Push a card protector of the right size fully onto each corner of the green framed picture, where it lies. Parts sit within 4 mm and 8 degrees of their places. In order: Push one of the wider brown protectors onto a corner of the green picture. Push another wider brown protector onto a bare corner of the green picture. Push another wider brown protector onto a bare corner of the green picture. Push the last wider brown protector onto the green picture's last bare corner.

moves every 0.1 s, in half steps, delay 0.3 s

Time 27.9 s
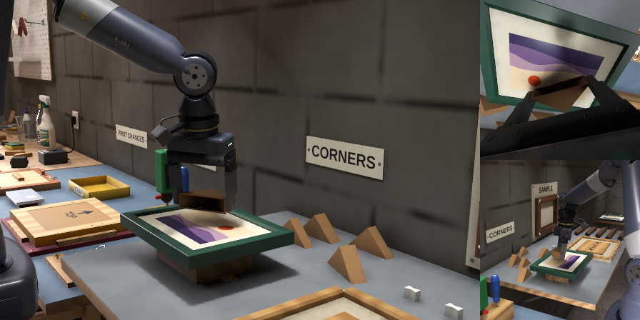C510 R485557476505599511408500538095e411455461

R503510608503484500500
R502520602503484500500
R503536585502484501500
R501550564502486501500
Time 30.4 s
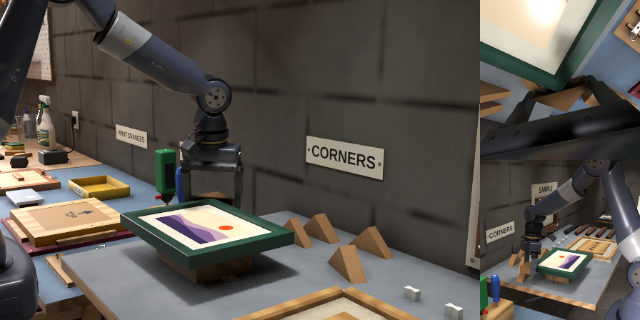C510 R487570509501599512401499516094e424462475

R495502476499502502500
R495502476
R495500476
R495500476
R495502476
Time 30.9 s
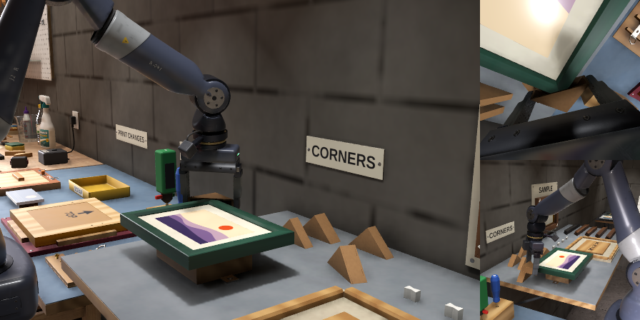C510 R486570506501599512401499517094e423461474

R496500479
R495500481
R496500482
hold
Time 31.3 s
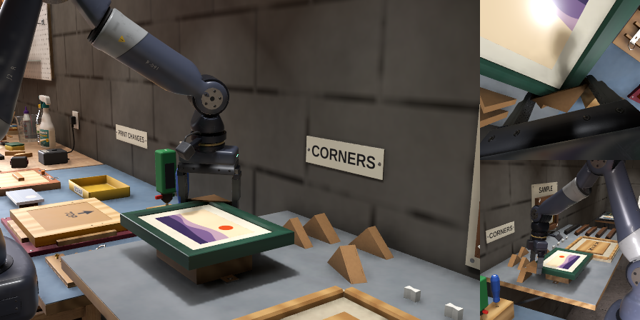C510 R485570502501599512401499517094e422461472

hold
hold
R498498499500500500500
hold
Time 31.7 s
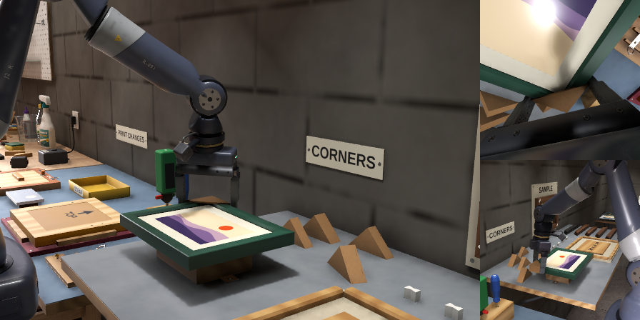C510 R485570500501599512401499517095e422460471

hold
hold
R500500497500500500510
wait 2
R500498500
R500488500
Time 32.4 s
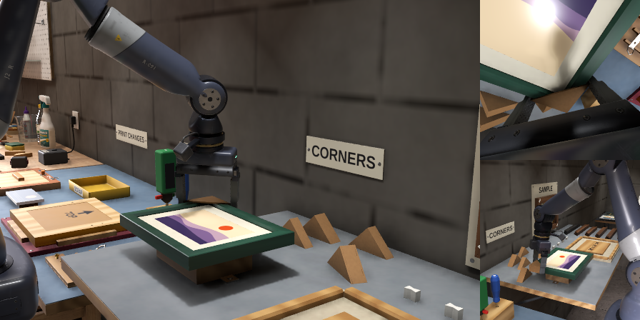C510 R485571499500599512401498516102e422460471

R502464501497496498500
R513442503489488494500
R536436505478476493500
R563444510470466490486
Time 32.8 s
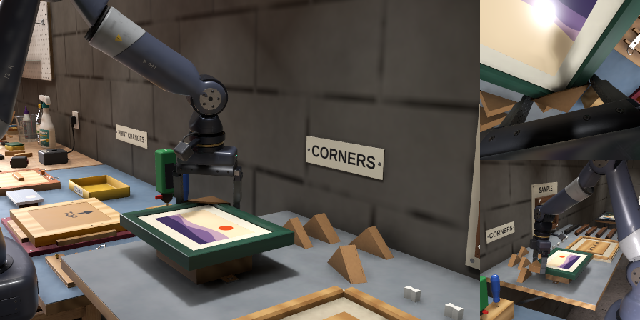C510 R485569499501599512401499516105e420459471

R585466517466462489500
R595486520466462489466
R604496522466462489500
R607502521464462488466
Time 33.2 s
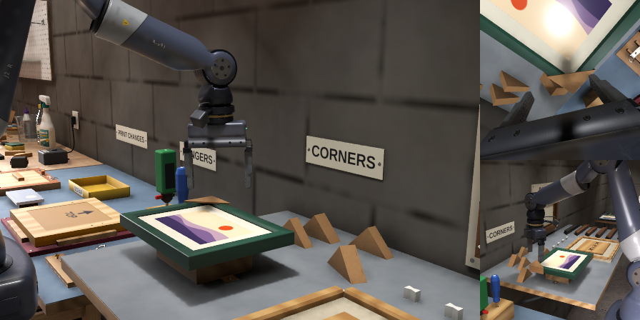C510 R495556501506600495400506496094e424462476

R607508521464462488500
R602516518466464489500
R590528511467468490500
R572540502469472491500
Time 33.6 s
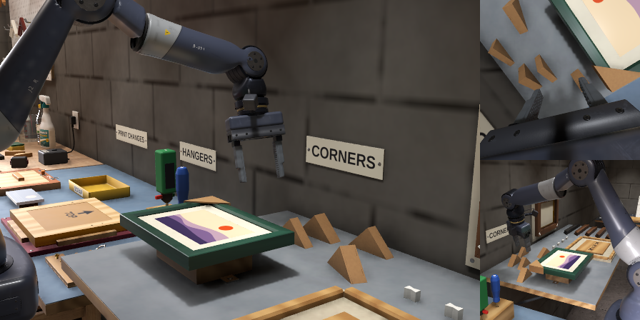C510 R518555506519594472406508466059e438476487

R550546493476478495500
R528540489484484498500
R512522491
R501506496
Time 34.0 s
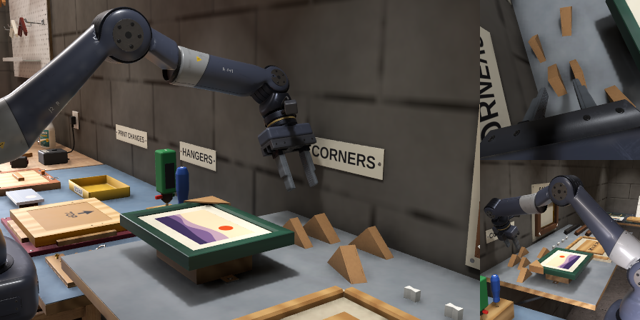C510 R536562508532584456417502444048e448490495

hold
hold
R505518494500500497500
R510536490500500497497
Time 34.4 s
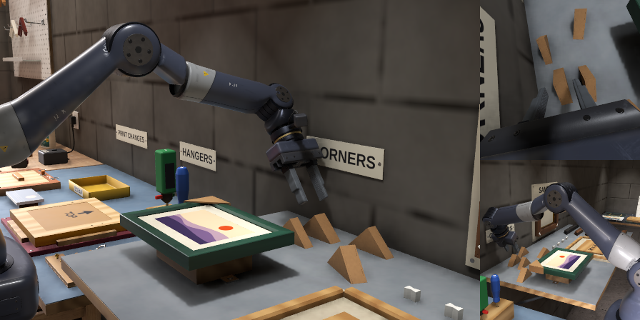C510 R539566507535581453420500440048e449492495

R511540488
R510534487500500500497
R507532488
R506528489500500500497
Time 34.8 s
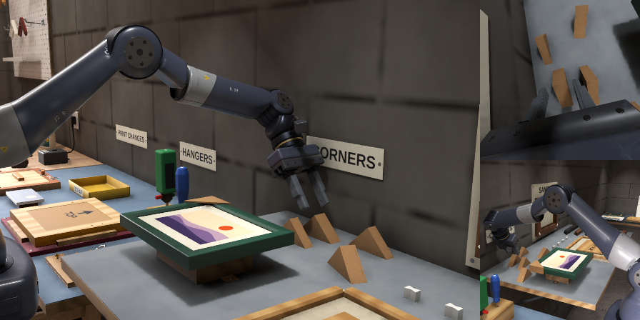C510 R540572506535581453420500440045e451495495

R503518492
R500504497501500498497
hold
R498498499500500500497
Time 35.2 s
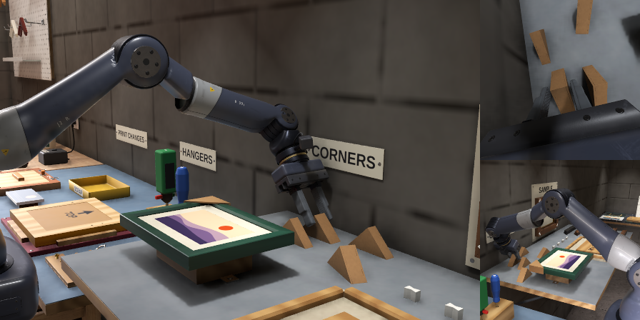C510 R542579503535581453420500440039e453498495

hold
R498498499500500500497
hold
R498498499500500500497
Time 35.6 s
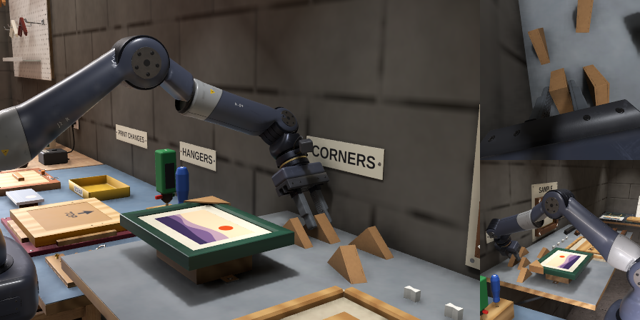C510 R542579503536581453420500440033e453498495

hold
hold
hold
R489466504502506491500
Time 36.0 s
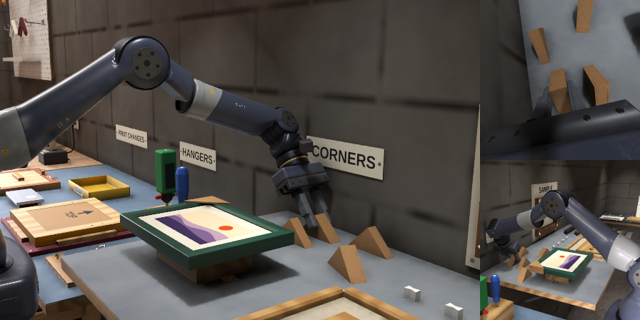C510 R542579504535581453420500440028e453498495

R476430509503514482500
R456410499504524475497
R439412481505534471496
R426426459504540468509
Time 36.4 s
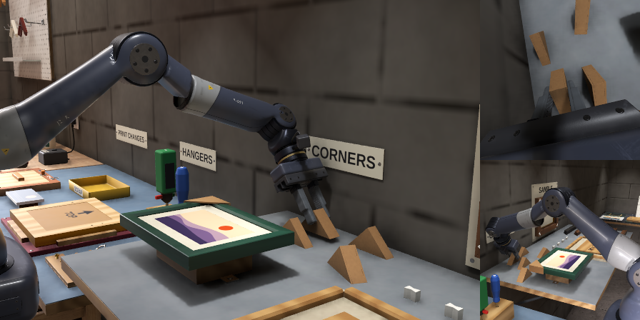C510 R540571505538579452417506444028e449493495

R415444440503542470497
R409460425503544470496
R406470418503544470509
R405478417503544470509
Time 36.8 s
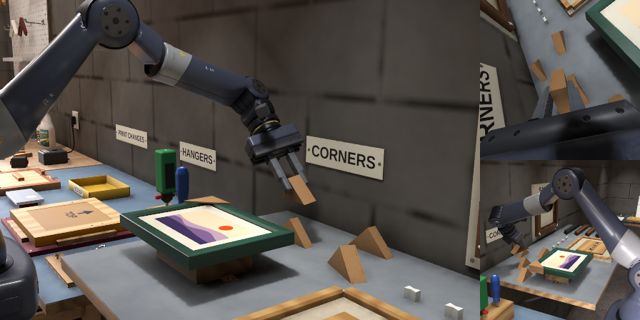C510 R524556497541571443409528470027e436476491

R405484417503544470500
R408492420503544470500
R411502422503542470500
R426518436503538472500
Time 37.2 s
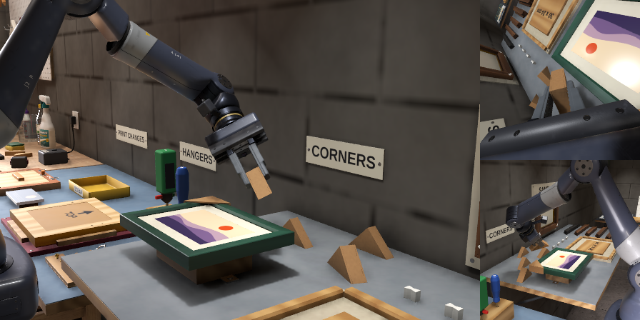C510 R504551480537564433413550499027e424465484

R446530452504534475500
R471538473502526481500
R485540486503518487500
R494524495502510494500
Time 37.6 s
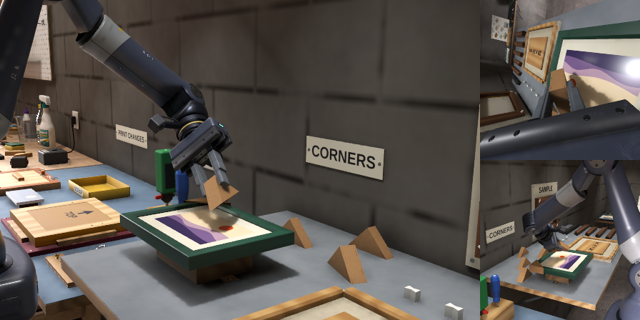C510 R488554466530558425430567524027e419461480

R497508498501504498500
hold
hold
R500504500
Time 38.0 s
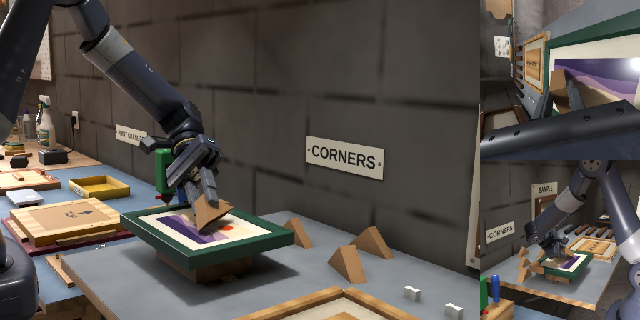C510 R486559465527557423436571530027e422463482

R500508500500500500510
R498506499500500500508
R494500501
R476496509
R458494518500498500500
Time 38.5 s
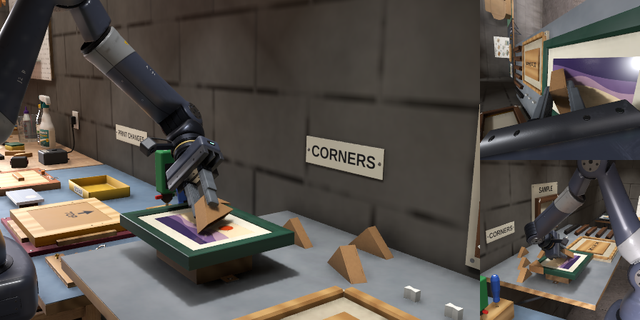C510 R486561465527557423436571531036e423464482

R448488526502494504500
R448482526506486512500
R460476520509474522500
R475470516511464531500
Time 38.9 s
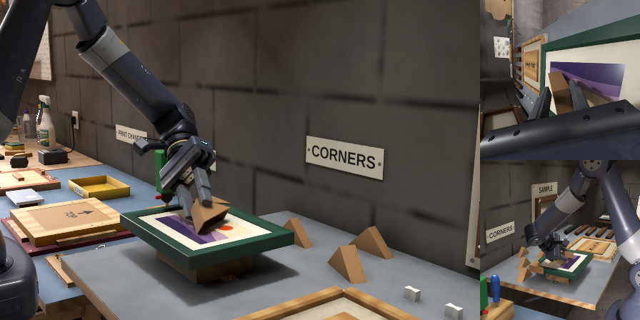C510 R480560468528558423436571530035e418461483

R490472510515460534500
R502474504515458534505
R510478500513460533500
R516482499513460530520
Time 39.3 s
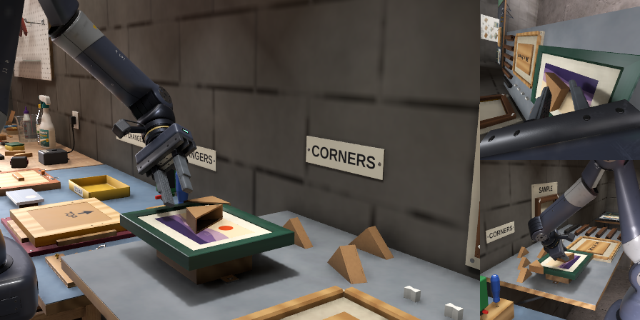C510 R473554473532568434419555518035e405454474

R517484498512462527500
R516486495511462526524
R516488495511462526500
R518490493512464524524
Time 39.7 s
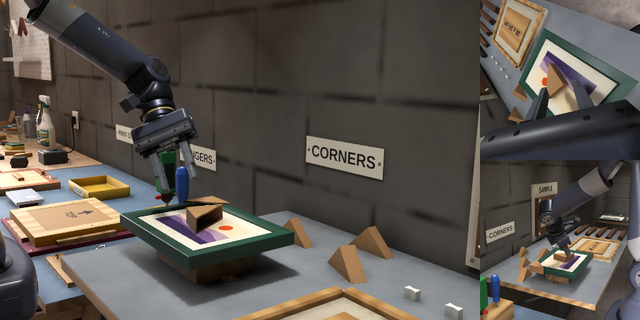C510 R475550473532582452406534496053e398452466

R516492492510464523500
R516492492510462523524
R513494493513462523500
R513496490513460523512
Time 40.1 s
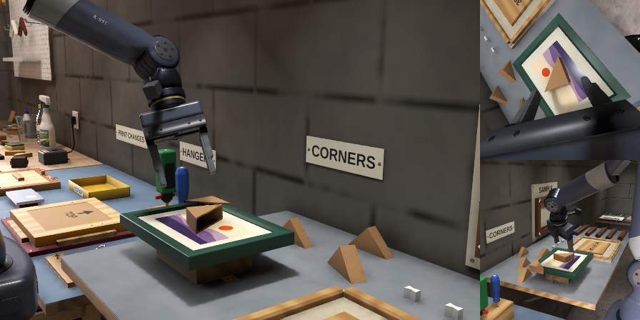C510 R479548472527591467406517471086e397451463

R513498490513460523500
R511502488513458525500
R511508488515456524500
R510514487516456525500
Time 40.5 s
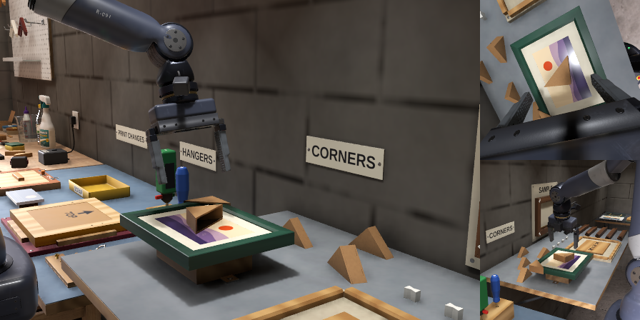C510 R482546470518597483416506446110e400452462

R506522489516458525500
R502530494514460521500
R500536497512466517500
R497534498510476513500
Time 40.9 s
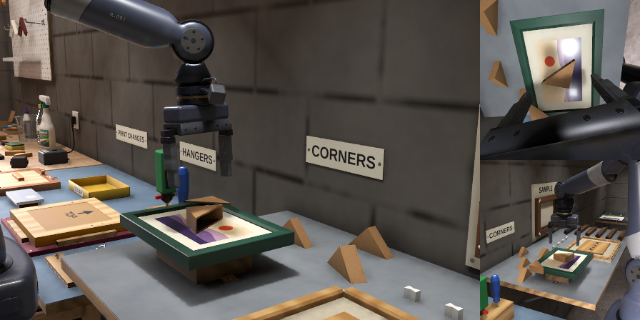C510 R484549467502600497437500422110e409454460

R498522499507486508500
hold
hold
hold
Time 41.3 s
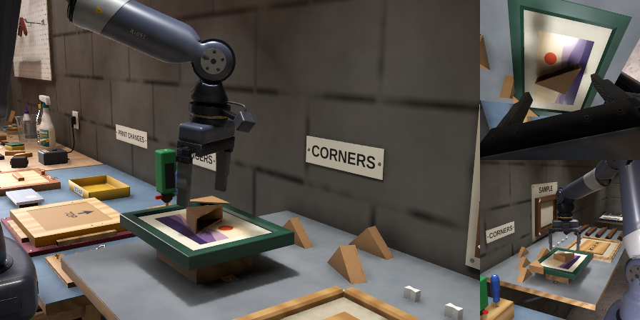C510 R484556467490599505456500410110e417457459

R502518497
R506536495497500500500
R506540495
R503534500500500500482
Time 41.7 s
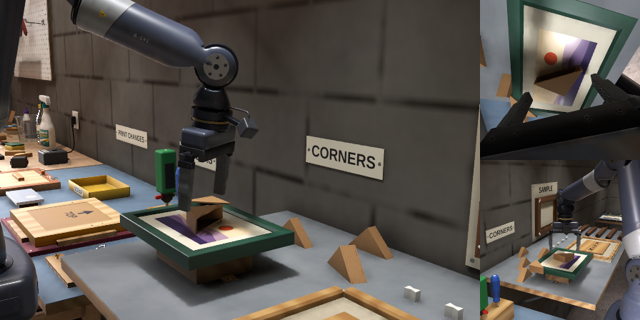C510 R485558467490599506457501410110e418457459

R500522500
R498508499
R498502499
hold
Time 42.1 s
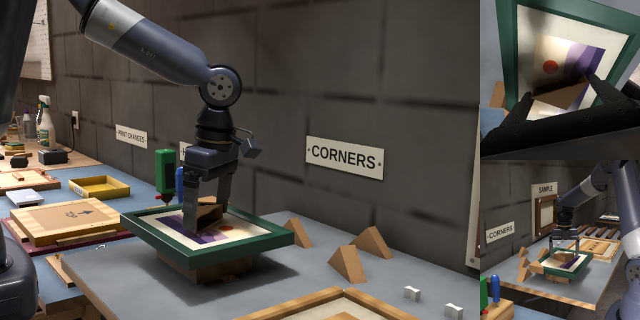C510 R486565466489599505457500410096e423460460

R498502499500500500496
hold
R497498500
R489472502500498500500
R475446506498494499500
R443446519498488499500
R411464531500486500500
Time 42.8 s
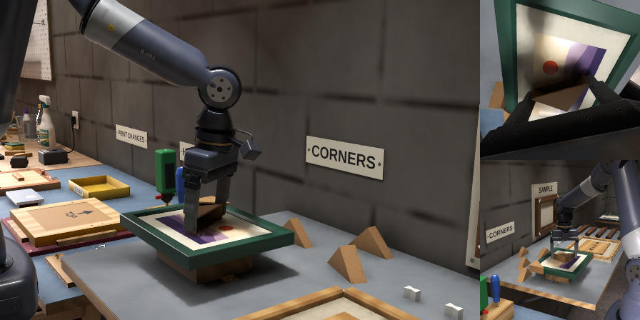C510 R485563467489599505458500409095e421459460

R396484534500486503500
R391498535500486503500
R393510532500486503500
R395518528503486502500
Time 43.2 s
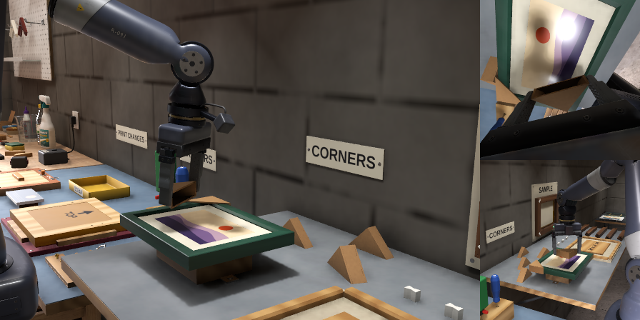C510 R468555473489599503467499406094e404453461

R407532522503486502500
R425544516500488503500
R458552508499490502500
R483552502500494500500
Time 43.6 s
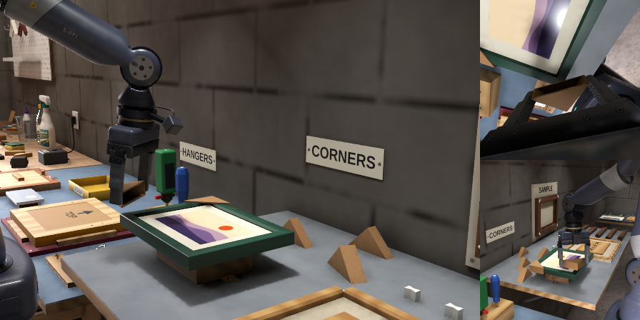C510 R445560479488599503477500403094e389450459

R496534499
hold
hold
hold
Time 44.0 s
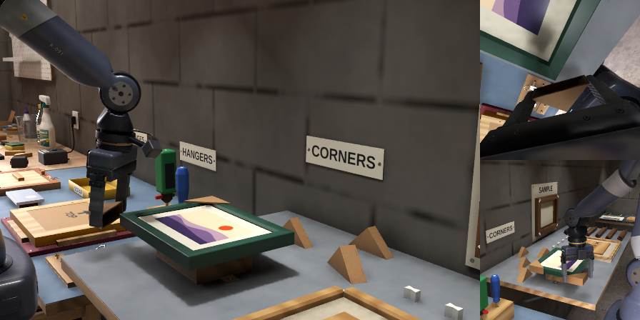C510 R440570480487599502482499402094e392450461

hold
hold
R502500501
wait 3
R506502499500498500500
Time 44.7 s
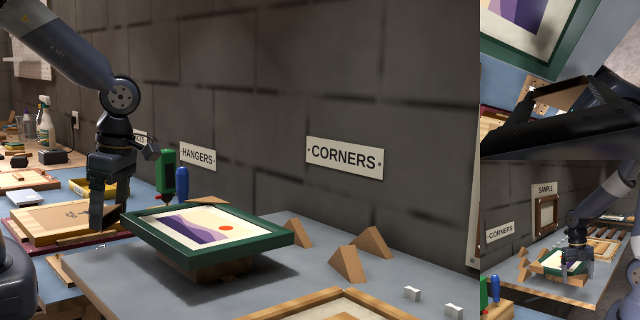C510 R440570480488599502482499402094e392451461

R511504498500496500500
R512504497
R510502497
R511500498
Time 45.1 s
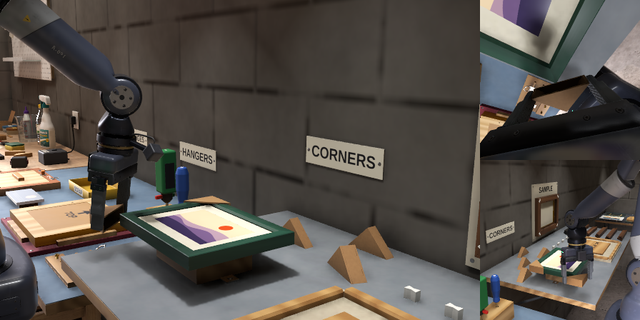C510 R441570480487599502483499401094e394451461

R512500497
R512500497
R510498497
R507500498
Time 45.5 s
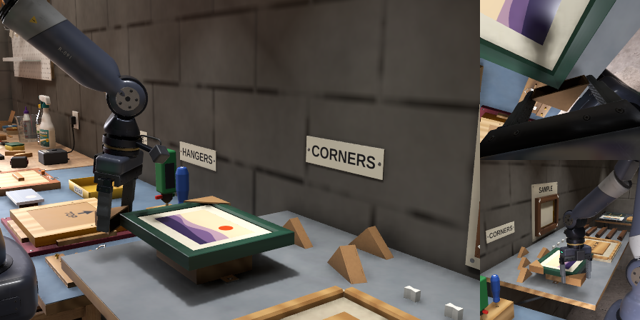C510 R444570480487599501484499401094e396451462

hold
hold
R508500499
R517500498
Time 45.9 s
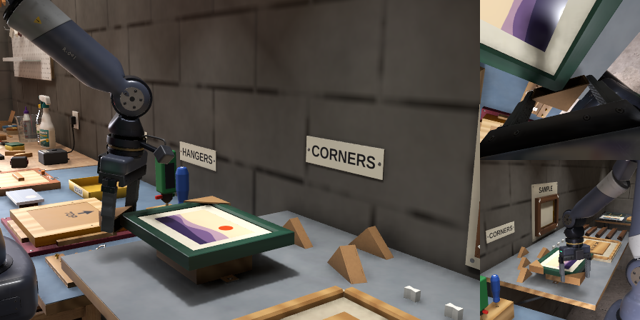C510 R445570480487599501484499401094e397451462

R522500497501502498500
R522502497
R521502496
R521500496
R521502496
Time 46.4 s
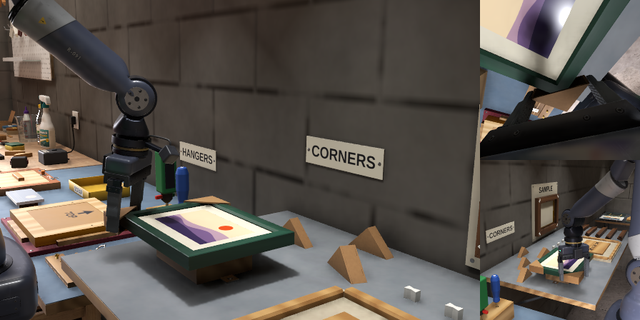C510 R448570479488599502483500402094e400452462

R521502496
R520500497
R515500497
R510500497
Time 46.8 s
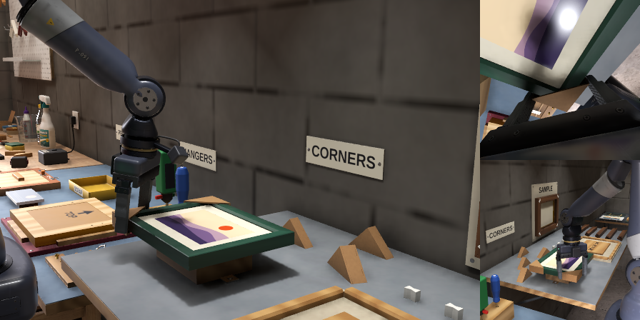C510 R452570479488599502483500402094e403452463

hold
hold
hold
R500500500500500500500
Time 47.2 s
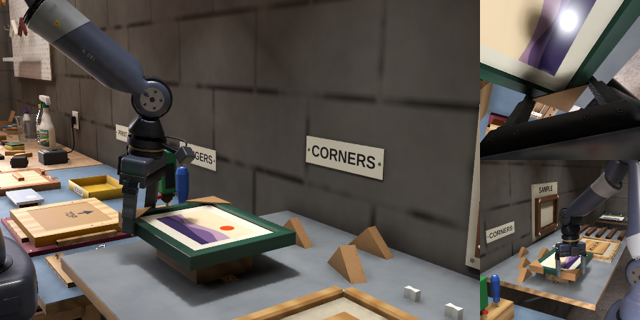C510 R454570478488599502483500402095e404453463

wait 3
R501500498500500500510
R501500498500500500509
hold
hold
R497488500498502499500
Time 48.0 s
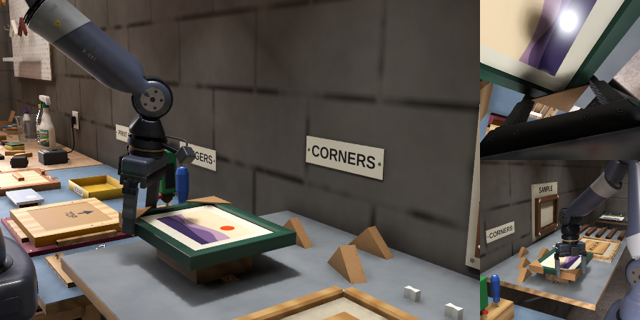C510 R455570478488599502483500402104e404453463

R499462502497504498500
R510440510493510492500
R534434528487520485500
R556442548480530480486
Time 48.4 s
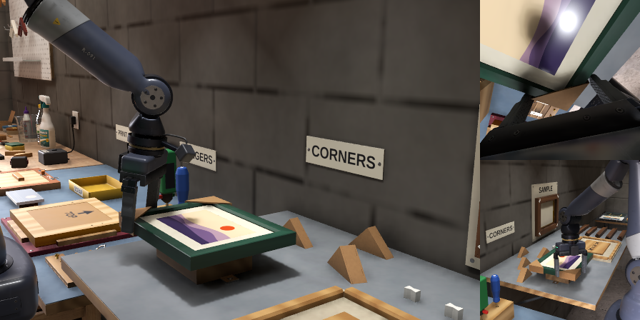C510 R455567478489599501481499402104e401452462

R575464567479532479500
R585482577480532477462
R588494579481532475500
R587500581482534474460
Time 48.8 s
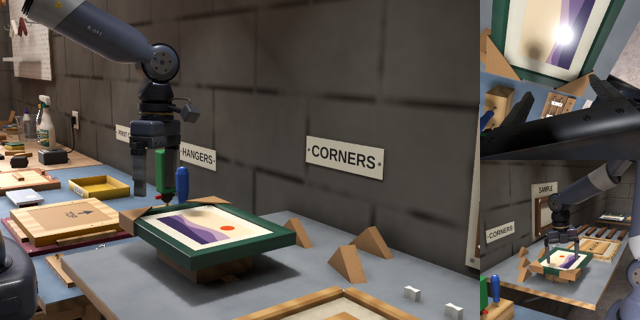C510 R466555488502599489462490408094e400452466

R585508580482534474500
R581516572481534473500
R572532557481534473500
R556546535481530475500
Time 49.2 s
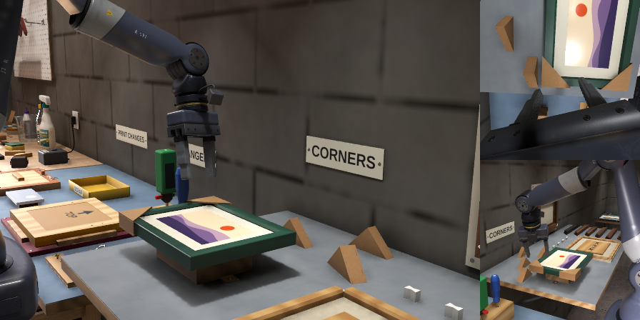C510 R485554506515595472438487423058e415459480

R532554507486524482500
R514546491491516488500
R504524491495508494500
hold
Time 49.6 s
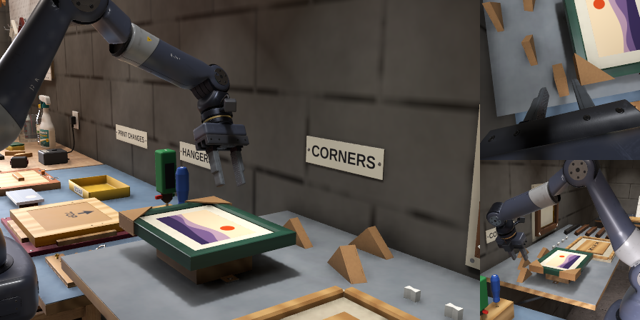C510 R498563515522587455420490440045e427471494

hold
hold
hold
hold
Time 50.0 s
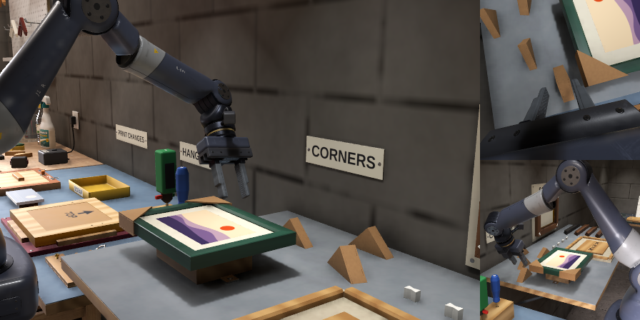C510 R498567514523585453418491443045e429473496

R496498495
hold
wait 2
R502518491
R503536482500500503500
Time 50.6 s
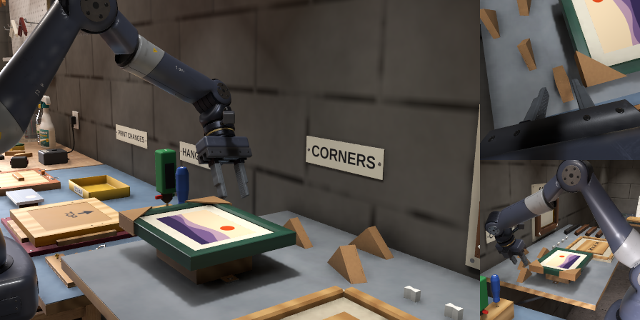C510 R498567513523585453418491443045e429473496

R505540481
R504536485500500500500
R503532487
R501528488
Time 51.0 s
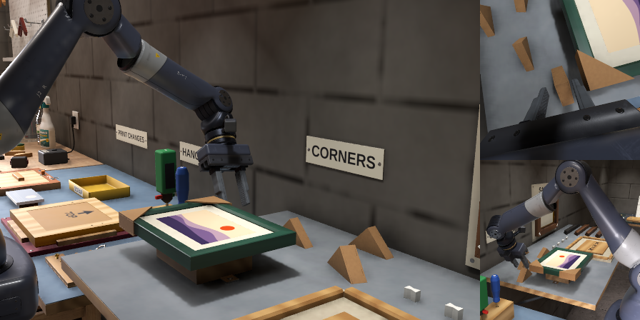C510 R499573511522585453418490443045e431475496

R499518492
hold
R500498497
R500496497500500500497
